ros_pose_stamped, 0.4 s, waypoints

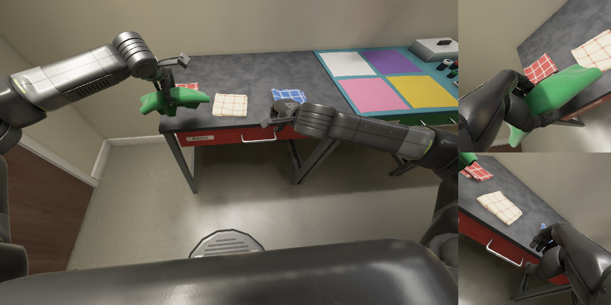R 467 -203 967, 23 0 -97, 97 0 23, 31, tips 15 24 124, 21 70 125, 4 70 125, -13 70 122, -27 72 109. L 589 153 1014, 2 0 -100, -100 0 -2, 46, tips 17 -12 125, 20 -74 126, 4 -72 126, -12 -70 122, -28 -65 110. Base. Head -5 56. Camera 72 -6 1412, 54 -5 -84, -9 -100 0
right_pose: {position: {x: 0.4672, y: -0.2026, z: 0.9671}, orientation: {x: 0.703, y: 0.702, z: 0.081, w: 0.083}}
right_gripper: {position: 0.0306}
right_thumb: {thumb_x: 0.0150, thumb_y: 0.0244, thumb_z: 0.1244}
right_index: {index_x: 0.0211, index_y: 0.0699, index_z: 0.1253}
right_middle: {middle_x: 0.0036, middle_y: 0.0701, middle_z: 0.1252}
right_ring: {ring_x: -0.0129, ring_y: 0.0700, ring_z: 0.1221}
right_little: {little_x: -0.0273, little_y: 0.0721, little_z: 0.1089}
left_pose: {position: {x: 0.5892, y: 0.1525, z: 1.0140}, orientation: {x: -0.707, y: 0.707, z: -0.006, w: 0.008}}
left_gripper: {position: 0.0456}
left_thumb: {thumb_x: 0.0170, thumb_y: -0.0124, thumb_z: 0.1248}
left_index: {index_x: 0.0196, index_y: -0.0742, index_z: 0.1260}
left_middle: {middle_x: 0.0038, middle_y: -0.0719, middle_z: 0.1257}
left_ring: {ring_x: -0.0123, ring_y: -0.0701, ring_z: 0.1218}
left_little: {little_x: -0.0279, little_y: -0.0648, little_z: 0.1096}
base: {forward: 0.0000, left: 0.0000, turn_left: 0.000}
head: {pan: -0.087, tilt: 0.976}

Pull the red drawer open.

right_pose: {position: {x: 0.4698, y: -0.1967, z: 0.9155}, orientation: {x: 0.691, y: 0.689, z: 0.153, w: 0.155}}
right_gripper: {position: 0.0286}
right_thumb: {thumb_x: 0.0149, thumb_y: 0.0248, thumb_z: 0.1244}
right_index: {index_x: 0.0211, index_y: 0.0685, index_z: 0.1253}
right_middle: {middle_x: 0.0036, middle_y: 0.0690, middle_z: 0.1252}
right_little: {little_x: -0.0272, little_y: 0.0720, little_z: 0.1089}
left_pose: {position: {x: 0.5887, y: 0.1523, z: 1.0170}, orientation: {x: -0.707, y: 0.707, z: -0.006, w: 0.007}}
left_gripper: {position: 0.0310}
left_thumb: {thumb_x: 0.0193, thumb_y: -0.0579, thumb_z: 0.1106}
left_index: {index_x: 0.0199, index_y: -0.0481, index_z: 0.1184}
left_middle: {middle_x: 0.0045, middle_y: -0.0570, middle_z: 0.1207}
left_ring: {ring_x: -0.0119, ring_y: -0.0646, ring_z: 0.1199}
left_little: {little_x: -0.0277, little_y: -0.0645, little_z: 0.1095}
head: {pan: -0.085, tilt: 0.976}
